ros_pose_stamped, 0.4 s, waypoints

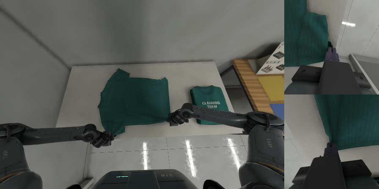R 292 -234 29, 0 5 -100, 100 2 0, 4. L 177 241 36, 0 -5 -100, -100 -1 0, 3. Base. Camera 216 -2 866, 36 -1 -93, -3 -100 0
right_pose: {position: {x: 0.2922, y: -0.2339, z: 0.0294}, orientation: {x: -0.701, y: -0.713, z: -0.018, w: 0.019}}
right_gripper: {position: 0.0036}
left_pose: {position: {x: 0.1769, y: 0.2409, z: 0.0363}, orientation: {x: 0.710, y: -0.703, z: 0.019, w: 0.019}}
left_gripper: {position: 0.0027}
base: {forward: 0.0000, left: 0.0000, turn_left: 0.000}

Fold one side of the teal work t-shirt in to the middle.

right_pose: {position: {x: 0.2911, y: -0.2348, z: 0.0295}, orientation: {x: -0.701, y: -0.713, z: -0.018, w: 0.019}}
right_gripper: {position: 0.0032}
left_pose: {position: {x: 0.1757, y: 0.2418, z: 0.0364}, orientation: {x: 0.710, y: -0.703, z: 0.019, w: 0.019}}
left_gripper: {position: 0.0030}
base: {forward: 0.0001, left: -0.0001, turn_left: 0.000}
